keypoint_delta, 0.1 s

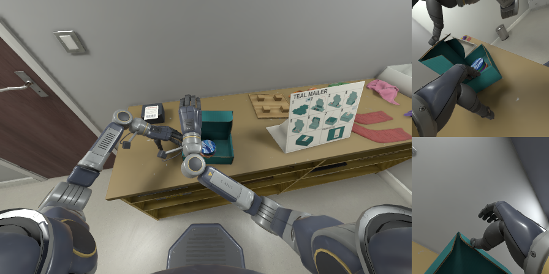R -68 352 429, 1 34 94, -13 -93 34, 58, tips 15 10 124, 21 83 125, 4 84 125, -13 83 122, -28 86 109. L -165 548 383, 27 96 2, -96 27 -1, 96, tips 15 12 123, 21 -102 125, 4 -106 125, -13 -107 121, -28 -105 102. Base. Head -1 51. Camera 1415, 0 78 63, 100 0 0

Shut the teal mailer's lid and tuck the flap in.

R499495508502523482501521500t499496500i500500500m500500500r500500500l500499500 L503512501494495496478514497i501511503m500519502r500500500l500500500 B500500500
